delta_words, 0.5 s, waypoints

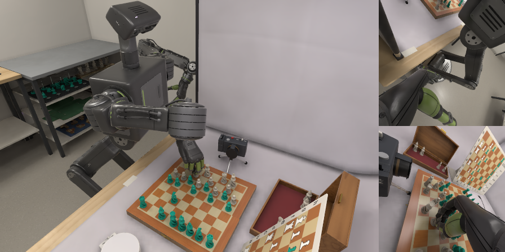R 12 642 678, 0 100 0, 53 0 -85, 2, tips 16 38 124, 25 57 125, 7 52 124, -10 42 57, -22 41 52. L -134 598 1208, -87 48 10, -24 -60 76, 96, tips 15 12 123, 21 -106 124, 4 -106 125, -13 -107 122, -28 -104 102. Base. Camera 1453, -1 55 84, 100 1 0

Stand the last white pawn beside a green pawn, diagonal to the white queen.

R down 6 tipaway 0 open 6t500496500i501503500m500504500r501500500l501500501 L right 0 tipaway 0 B500500500
